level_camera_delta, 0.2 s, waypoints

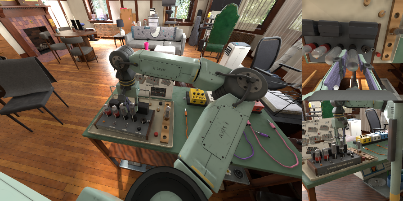R -96 378 345, 0 100 -1, 98 0 -19, 29. Base. Camera 536, 0 69 72, 100 0 0

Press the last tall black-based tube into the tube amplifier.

R500503501500500499487 B500500500
